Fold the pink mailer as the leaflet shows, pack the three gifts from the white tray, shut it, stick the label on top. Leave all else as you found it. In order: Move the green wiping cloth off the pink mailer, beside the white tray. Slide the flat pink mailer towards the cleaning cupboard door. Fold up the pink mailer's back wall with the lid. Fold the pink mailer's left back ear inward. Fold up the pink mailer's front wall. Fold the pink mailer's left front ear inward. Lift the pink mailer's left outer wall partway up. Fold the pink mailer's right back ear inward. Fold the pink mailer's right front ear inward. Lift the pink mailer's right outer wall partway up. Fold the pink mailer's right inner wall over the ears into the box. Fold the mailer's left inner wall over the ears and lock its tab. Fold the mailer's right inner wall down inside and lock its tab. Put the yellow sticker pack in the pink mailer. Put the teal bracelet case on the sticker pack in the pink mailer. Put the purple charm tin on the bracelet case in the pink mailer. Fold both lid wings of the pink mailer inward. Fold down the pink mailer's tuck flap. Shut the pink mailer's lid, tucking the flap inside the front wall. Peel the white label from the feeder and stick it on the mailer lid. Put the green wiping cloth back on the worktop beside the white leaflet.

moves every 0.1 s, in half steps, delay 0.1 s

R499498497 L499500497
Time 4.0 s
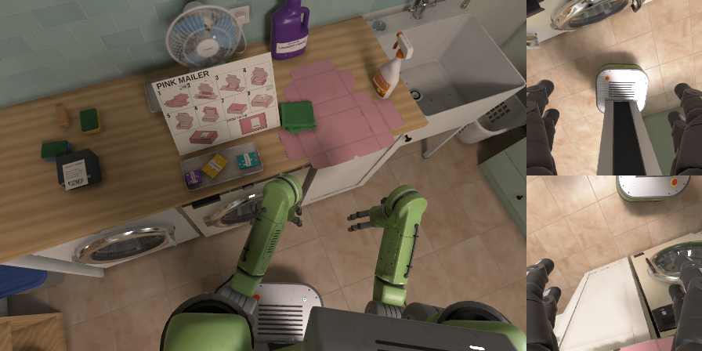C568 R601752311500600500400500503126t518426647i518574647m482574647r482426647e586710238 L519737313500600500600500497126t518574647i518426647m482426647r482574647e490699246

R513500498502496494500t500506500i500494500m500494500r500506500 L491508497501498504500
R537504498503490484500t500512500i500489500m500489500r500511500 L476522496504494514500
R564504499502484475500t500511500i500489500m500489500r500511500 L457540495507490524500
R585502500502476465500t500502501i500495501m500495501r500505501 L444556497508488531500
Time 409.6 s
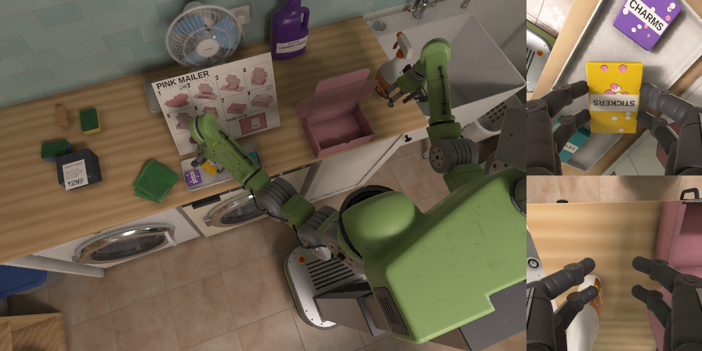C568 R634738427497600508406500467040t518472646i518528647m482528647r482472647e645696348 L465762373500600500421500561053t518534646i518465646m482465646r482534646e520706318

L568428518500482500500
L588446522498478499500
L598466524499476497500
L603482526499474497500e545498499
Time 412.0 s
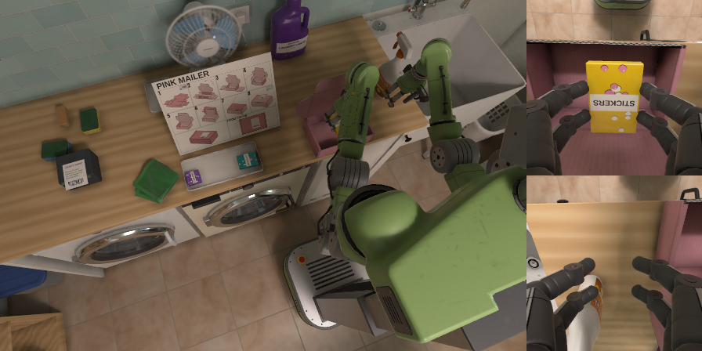C568 R635739427497600508406500467040t518472646i518528647m482528647r482472647e645696348 L581744405499600499406499467053t518534646i518465646m482465646r482534646e565691330

hold
hold
hold
hold
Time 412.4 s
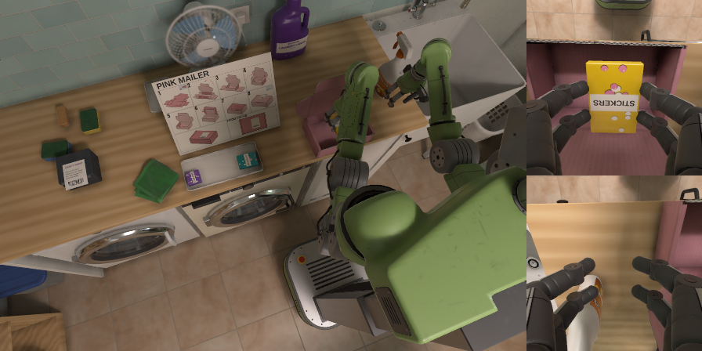C568 R634739427497600508406500466040t518472646i518528647m482528647r482472647e645696348 L581744405500600500406500467053t518534646i518465646m482465646r482534646e565691330

L497498497
hold
hold
hold
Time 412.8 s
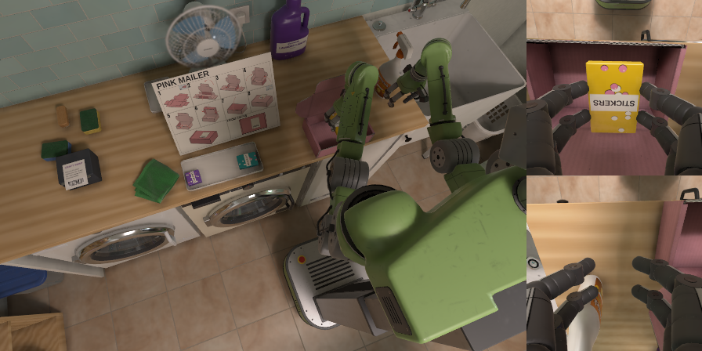C568 R635739427497600508406500467040t518472646i518528647m482528647r482472647e645696348 L581744405500600500406500467053t518534646i518465646m482465646r482534646e565692330

L512506513
L527518526
L522542523
L509566510502500501500
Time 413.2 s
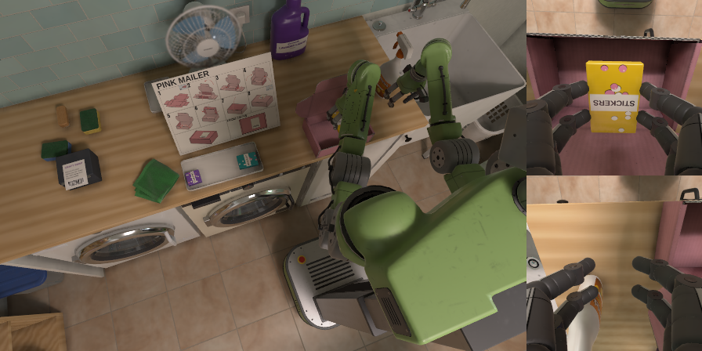C568 R634738427497600508406500467040t518472646i518528647m482528647r482472647e645696348 L584747409500600499406500467053t518534646i518465646m482465646r482534646e567691333

L501576498
L498574495
L498562495
L497548497
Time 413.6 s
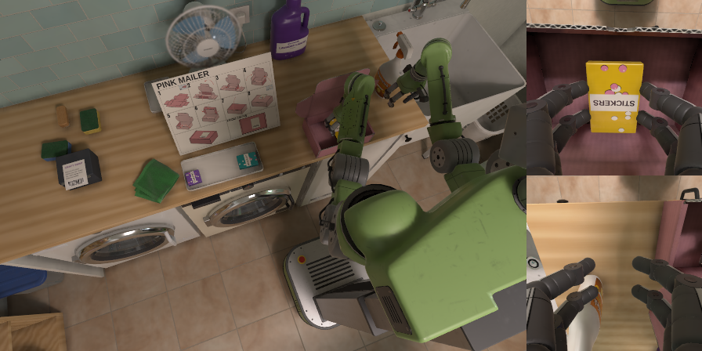C568 R634739427497600508406500467040t518472646i518528647m482528647r482472647e645696347 L585764409500600500406499467053t518534646i518465646m482465646r482534646e567696334

L499536497
L499526497t500491499i501513498m501513498r501487498
L499514497t500497500i500505500m500504500r500496500
Lt500501500i500499500m500499500r500501500
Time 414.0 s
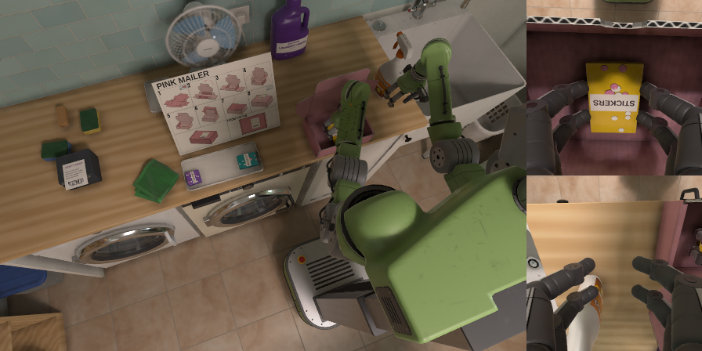C568 R635739427497600508406500467040t518472646i518528647m482528647r482472647e645696348 L585771410500600500406500467053t518534647i518465646m482465646r482534646e567699334

Lt500501500i500499500m500499500r500501500
L499498496t500502500i500498500m500498500r500502500
Lt500502500i500498500m500498500r500502500
Lt500506500i500495500m500495500r500505500
Li500495500m500495500r500505500
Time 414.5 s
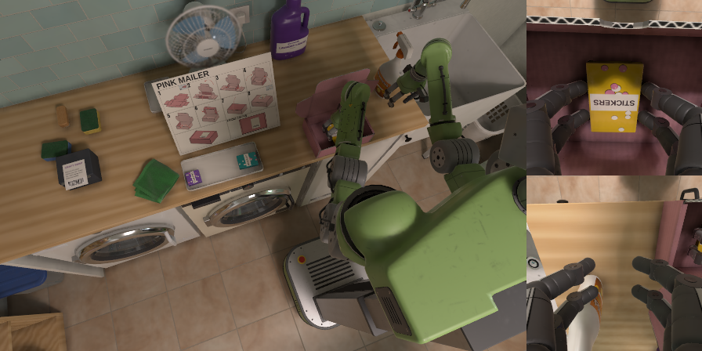C568 R634738427497600508406500467040t518472646i518528647m482528647r482472647e645696347 L585771409500600500406500467058t518537647i518463647m482463647r482537646e567700334

hold
hold
L499496497
L499480497r500501500
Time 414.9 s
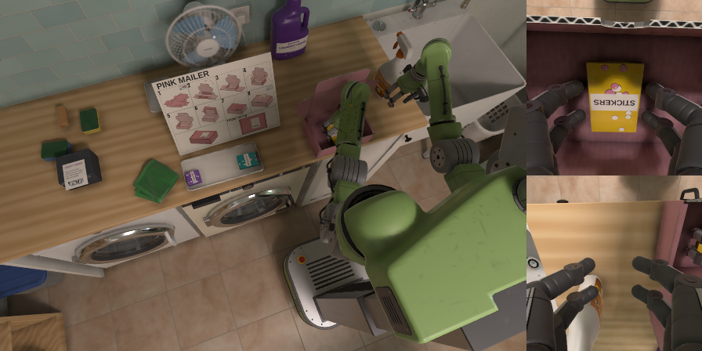C568 R635739427497600508406500467040t518472646i518528647m482528647r482472647e645696348 L585771409500600500406500467068t518542647i518458647m482458647r482541646e567700334

L499462497
L499442497
L499428496
L499424496
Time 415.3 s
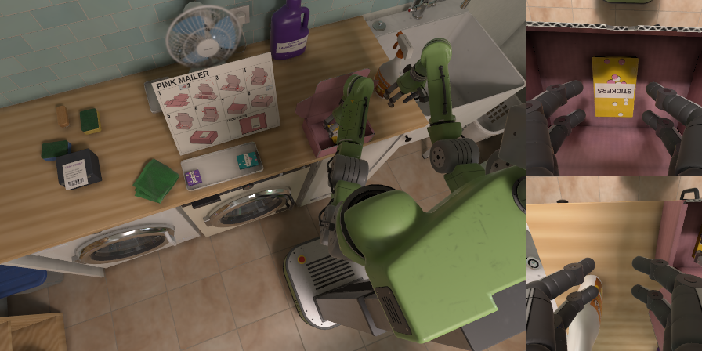C568 R634739427497600508406500467040t518472646i518528647m482528647r482472647e645696348 L585762410500600501406500467068t518542647i518458647m482458647r482542646e567697334

L499430497
L499444497
L497462497498498499500
L484480492498492499500
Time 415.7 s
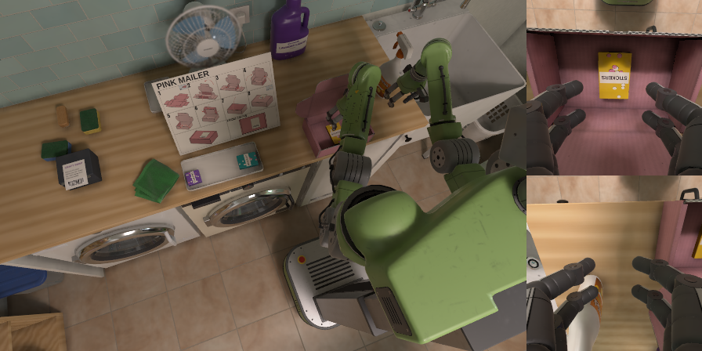C568 R635739427497600508406500467040t518472646i518528647m482528647r482472647e645696348 L585748409500600501406500467068t518542647i518458647m482458647r482542646e567692334

L468492489500484500500
L452498481500476500500
L440500477500470500500e475512481
L435500475500466500500e474514478
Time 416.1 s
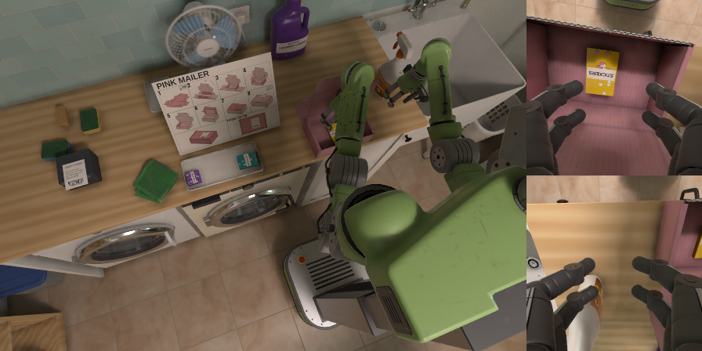C568 R635739427497600508406500466040t518472646i518528647m482528647r482472647e645696348 L577747407500600500411500453068t518542647i518458647m482458647r482542646e564691331

L433498474500466500500
L435498475500466500500
L435500475499464502500
L434500477499464502500
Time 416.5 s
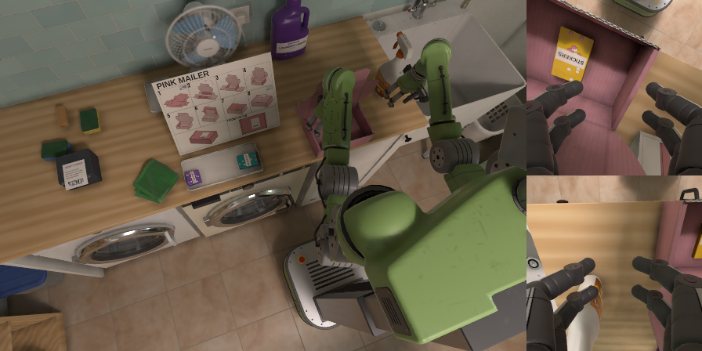C568 R634739427497600508406500467040t518472646i518528647m482528647r482472647e645696348 L563747402500600500427500432068t518542647i518458647m482458647r482542646e558693325

L434498477500466500500
L435498475500466500500
L433498474500466500500
L433498474499466502500
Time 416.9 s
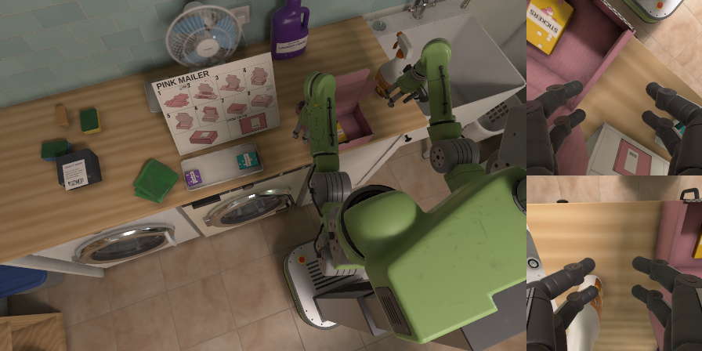C568 R634739427497600508406500467040t518472646i518528647m482528647r482472647e645696348 L548747397500600500447500415068t518542647i518458647m482458647r482542646e553694321

L435498475499466502500
L437500476500466500500
L434500477500466500500
L434498477499466502500
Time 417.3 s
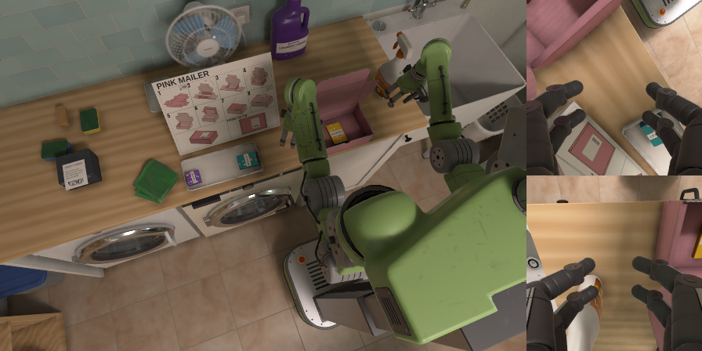C568 R634738427497600508406500467040t518472646i518528647m482528647r482472647e645696348 L534747392500600500471500404068t518542647i518458647m482458647r482542646e549693317

L435498475499464502500
L435500475500464500500
Re499498502 L433502474500466500500e479506495
L427508472500466500500
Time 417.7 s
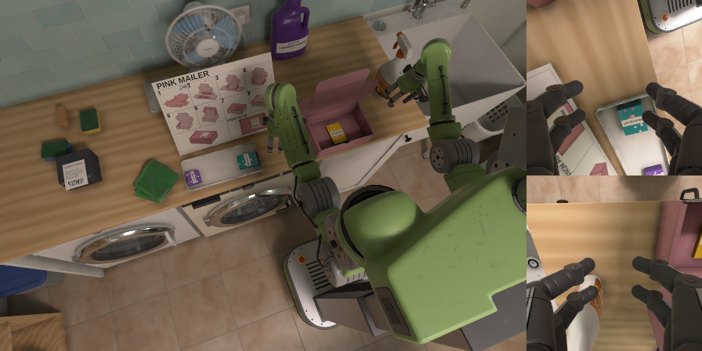C568 R634738427497600508406500467040t518472646i518528647m482528647r482472647e645696348 L519747387500600500498500400068t518542647i518458647m482458647r482542646e545693315

L421518470499468502500
L421530472499472502500
L425538472500478500500
L440530477502484501500
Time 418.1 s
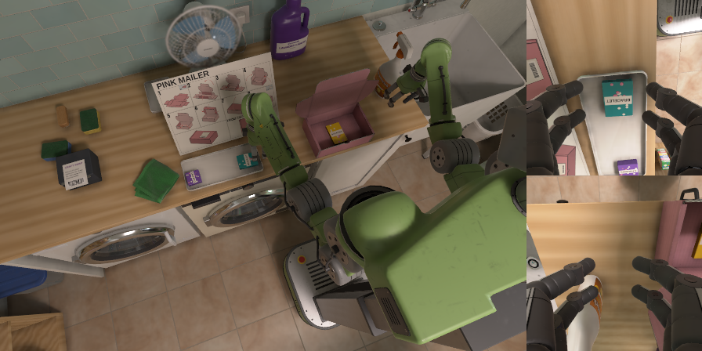C568 R634738427497600508406500467040t518472646i518528647m482528647r482472647e645696348 L502752382500600500520500402068t518542647i518458647m482458647r482542646e539695314

L459520483501490503500
L482510491
hold
L501498498
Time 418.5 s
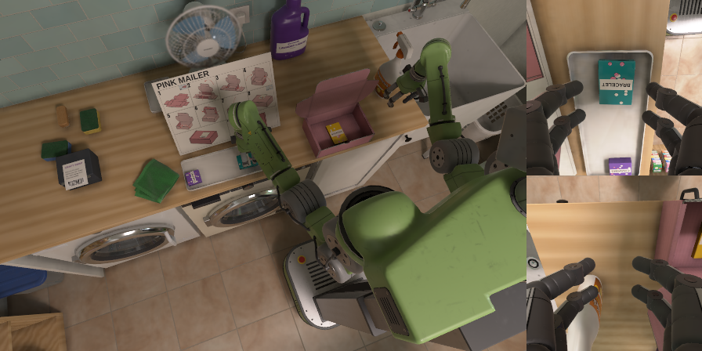C568 R634738427497600508406500467040t518472646i518528647m482528647r482472647e645696347 L494756379500600500527500404068t518542647i518458647m482458647r482542646e535696313

hold
L501502498t500499500i500501500r500499500
Re499508504 L501522498500498500500e499500502
L501542498
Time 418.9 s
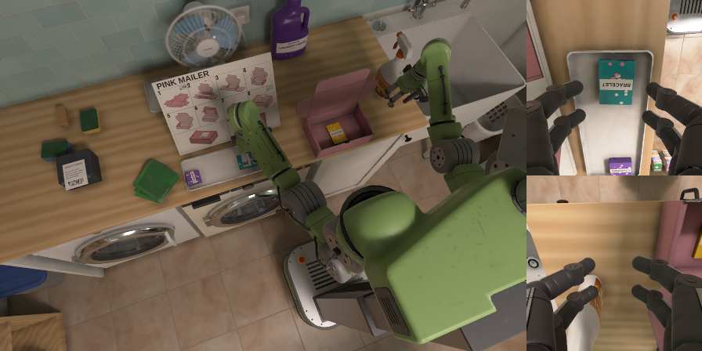C568 R634738427497600508406500467040t518472646i518528647m482528647r482472647e645696348 L494757379500600500527500404068t518542647i518458647m482458647r482542646e535697313

L501548498
L501546498
L501540498
L501532498
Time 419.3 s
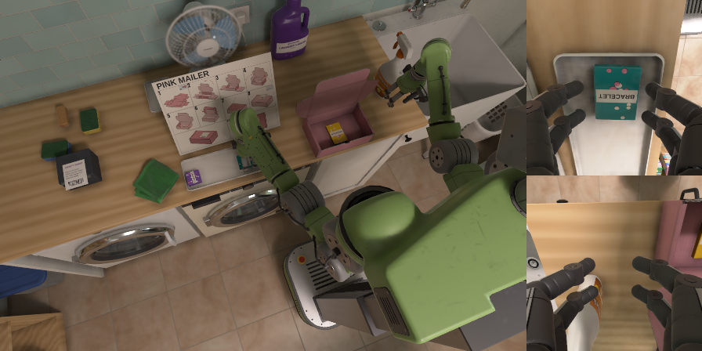C568 R634738427497600508406500466040t518472646i518528647m482528647r482472647e645697348 L494768379500600500527500404067t518541647i518459647m482458647r482541646e535699314

L501518496
L501506496
hold
Lt500497500i500503500m500503500r500497500
Lt500495500i500505500m500505500r500495500
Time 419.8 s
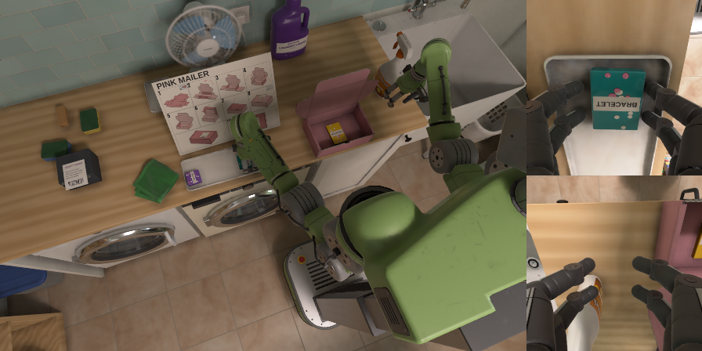C568 R634738427497600508406500467040t518472646i518528647m482528647r482472647e645696348 L494771379500600500527500404067t518541647i518459647m482458647r482541646e535701313

Lt500495500i500505500m500505500r500495500
Lt500495500i500505500m500505500r500495500
Lt500495500i500505500m500505500r500495500
Lt500495500i500505500m500505500r500495500
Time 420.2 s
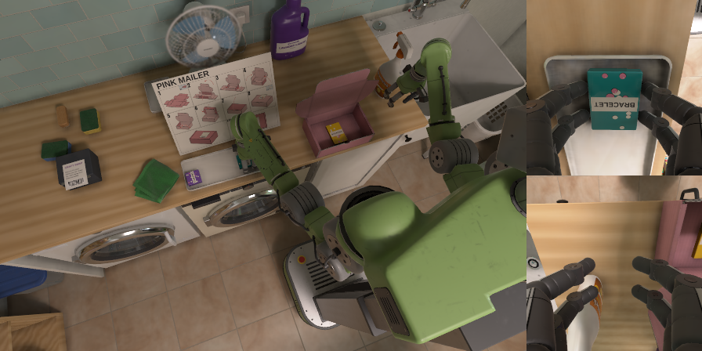C568 R634738427497600508406500467040t518472646i518528647m482528647r482472647e645696348 L494771379500600500527500404055t518535647i518464647m482464647r482536646e535701313

Lt500499500i500501500m500505500r500495500
Lt500497499i500505499m500505499
Lt500492498i500512498m500511498r500489498
Lt500487497i500519496m500517496r500483496
Lm500517496r500482496
Lr500483496
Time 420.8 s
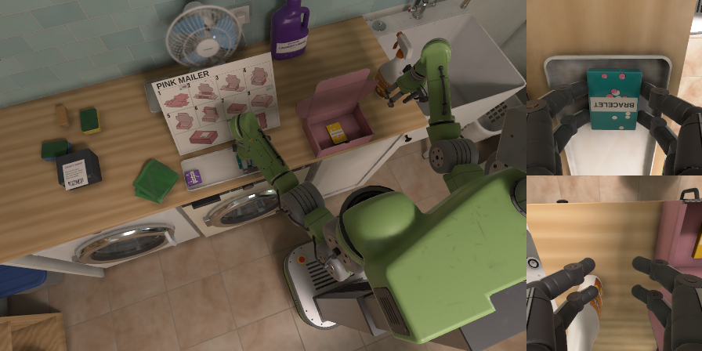C568 R634738427497600508406500467040t518472646i518528647m482528647r482472647e645696348 L494771379500600500527500404051t518533646i518466647m482466646r482533646e535701313

L501494498
L501474498
L503450499
L512434502500504500500
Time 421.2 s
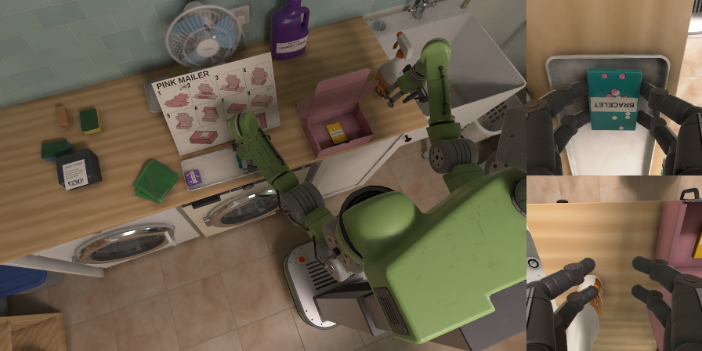C568 R634738427497600508406500467040t518472646i518528647m482528647r482472647e645697348 L494769379500600500527500404050t518533646i518466647m482467646r482533646e535700313

L526428505500510500500
L547426510500520500500
L567430519498530499500
L577448523498536499500
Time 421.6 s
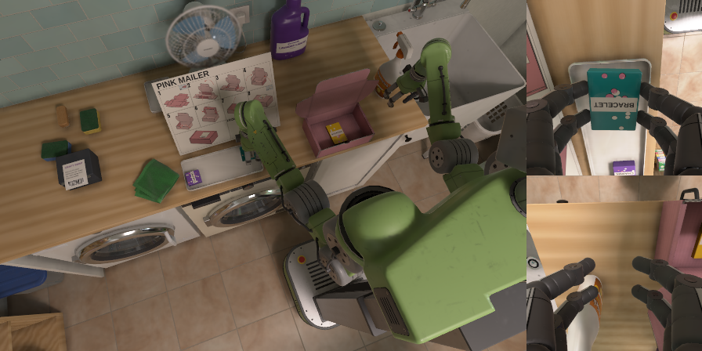C568 R634738427497600508406500467040t518472646i518528647m482528647r482472647e645696348 L500754380499600501519501402050t518533646i518466647m482467646r482533646e538695312

L577468521498538499500
L576484520501538498500
L573494521501536498500
L574498520498536499500
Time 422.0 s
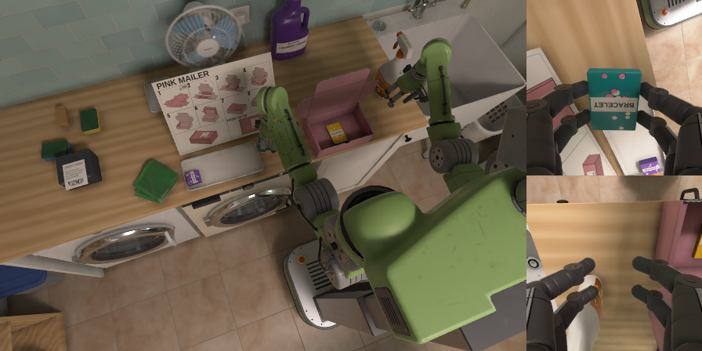C568 R634739427497600508406500467040t518472646i518528647m482528647r482472647e645696348 L516746386499600500492500400050t518533646i518466647m482467646r482533646e544692313

L574496520498538499500
L574498520501538498500
L573498521501538498500
L571496521501536498500
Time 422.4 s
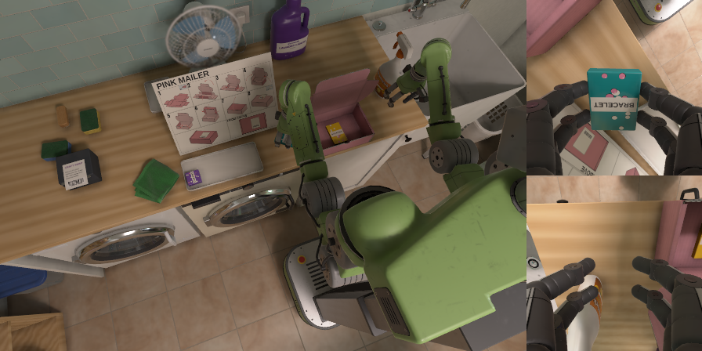C568 R634738427497600508406500467040t518472646i518528647m482528647r482472647e645696348 L532746390499600500464500407050t518533646i518466647m482467646r482533646e548692315

L572496519500536500500
L572496519500538500500
L573494521501538498500
L572496519501536498500
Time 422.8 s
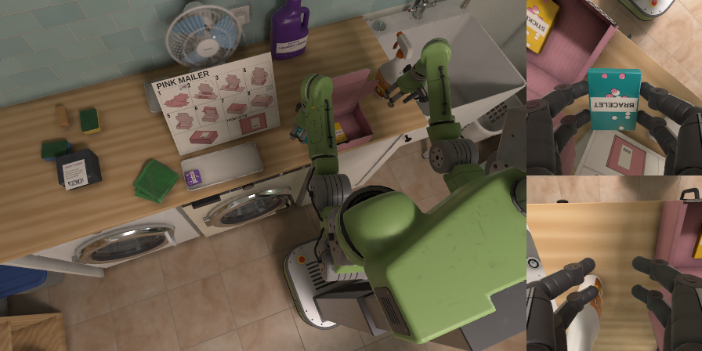C568 R634739427497600508406500467040t518472646i518528647m482528647r482472647e645697348 L548745395499600500439499421050t518533646i518466647m482467646r482533646e553691319

L572498519501538498500
L572498519501538498500
L571496521500536500500
L569494520500536500500
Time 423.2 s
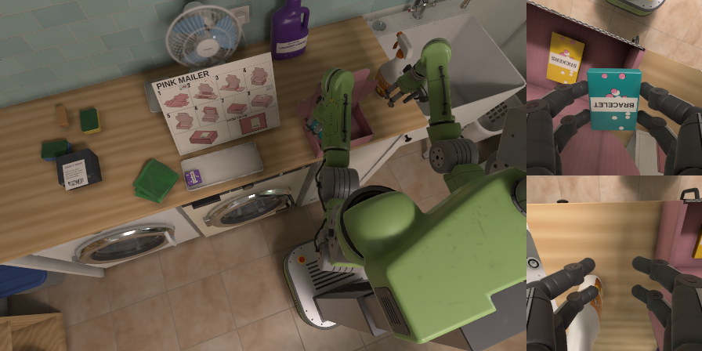C568 R634739427497600508406500467040t518472646i518528647m482528647r482472647e645697348 L564745400500600500419499441050t518533646i518466647m482467646r482533646e559691323

L566496517501534498500
L551496512503526499500
L535496508503518499500
L516498503501510498500
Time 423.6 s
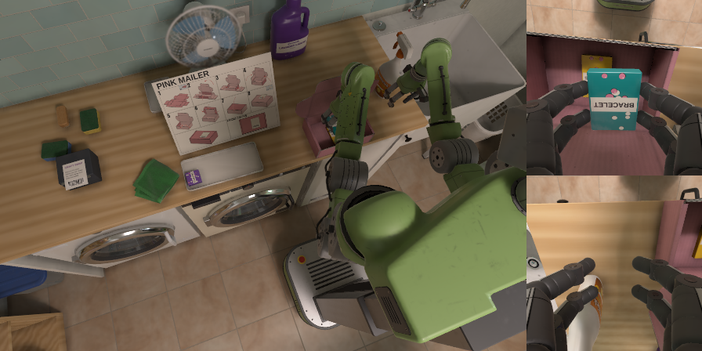C568 R635739427497600508406500467040t518472646i518528647m482528647r482472647e645697348 L578744404499600500407499463050t518532646i518466647m482467646r482533646e564689329

L503498499
hold
hold
hold
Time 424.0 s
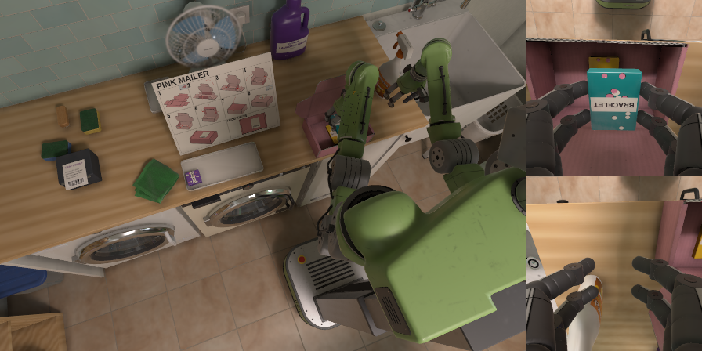C568 R634739427497600508406500467040t518472646i518528647m482528647r482472647e645696348 L581744405500600500406500467050t518532646i518466647m482467646r482533646e565689330

hold
hold
R498496495
hold
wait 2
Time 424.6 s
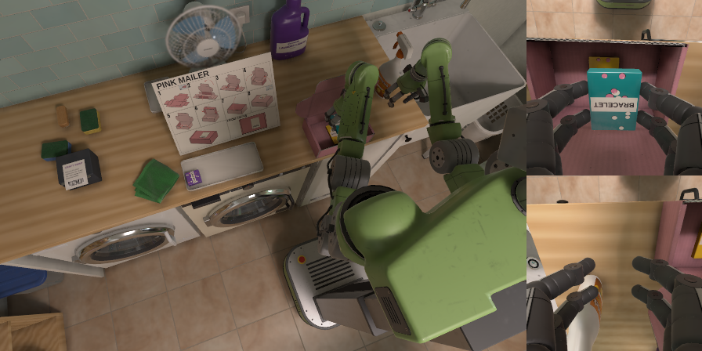C568 R634738427497600508406500467040t518472646i518528647m482528647r482472647e645696348 L581744405500600500406500467050t518532646i518466647m482467646r482533646e565689330

L513506511
L524516523
L521538520
L509560510
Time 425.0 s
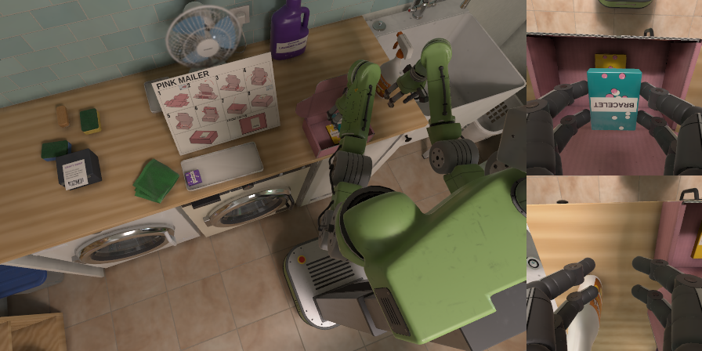C568 R634738427497600508406500467040t518472646i518528647m482528647r482472647e645696348 L584747409500600500406500467050t518532646i518466647m482467646r482533646e567689333

L502568501
L497566497
L498554495
R499498497 L498540495
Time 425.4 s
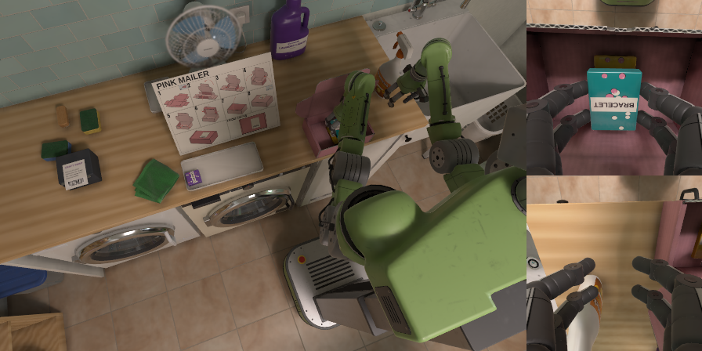C568 R634738427497600508406500467040t518472646i518528647m482528647r482472647e645696347 L584762409500600499406500467050t518532646i518466647m482467646r482533646e567694334

L499530497
L499524497t500491498i500513497m500512498r500488497
L499512497t500497499i500505499m500504499r500496499
Lt500501500i500499500m500499500r500501500
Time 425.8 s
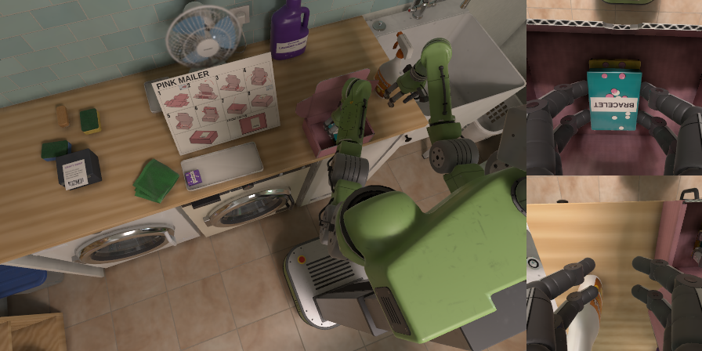C568 R634738427497600508406500466040t518472646i518528647m482528647r482472647e645696348 L585768409500600500406500467050t518533646i518466647m482467646r482533646e567696334

Lt500501500i500499500m500499500r500501500
Lt500502500i500498500m500498500r500501500
Lt500502500i500498500m500498500r500502500
Lt500506500i500495500m500495500r500505500
Lm500495500r500505500
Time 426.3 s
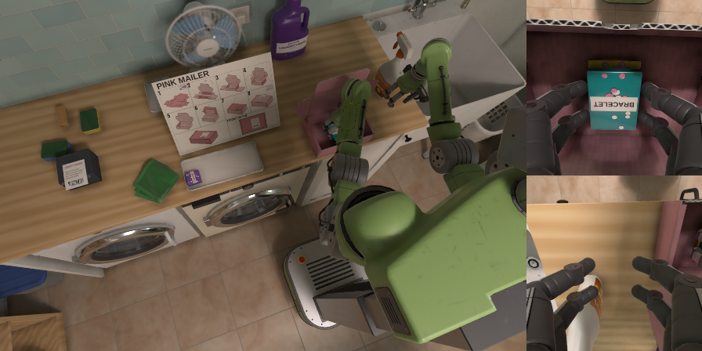C568 R634738427497600508406500467040t518472646i518528647m482528647r482472647e645696348 L584768409500600500406500467057t518536646i518463647m482464646r482536646e567697334

hold
hold
L499494497
L499474497
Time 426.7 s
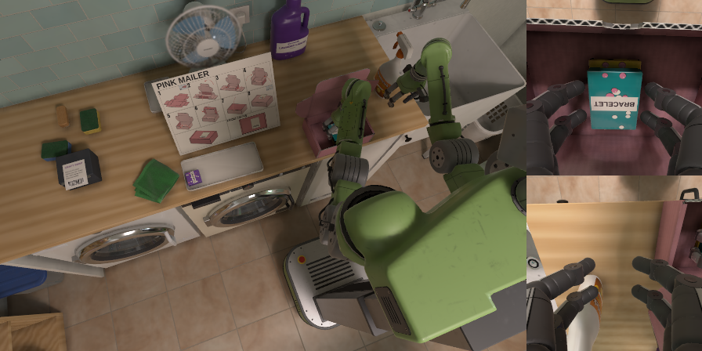C568 R634738427497600508406500467040t518472646i518528647m482528647r482472647e645696348 L585768409500600500406500467065t518541646i518460647m482459646r482540646e567697334

L499450496
L499428496
L499416497
L499426497
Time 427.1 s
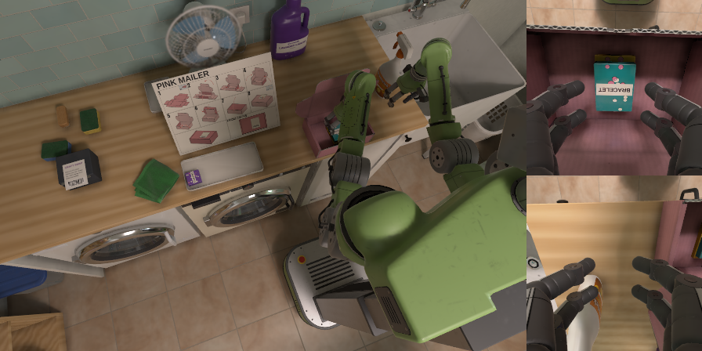C568 R634738427497600508406500467040t518472646i518528647m482528647r482472647e645696348 L585756409500600501406500467065t518541646i518460647m482459646r482540646e567693333

L495446496t500499500i500501500m500501500r500499500
L476472489499492502500
L452490481499484502500
L427498472500476500500
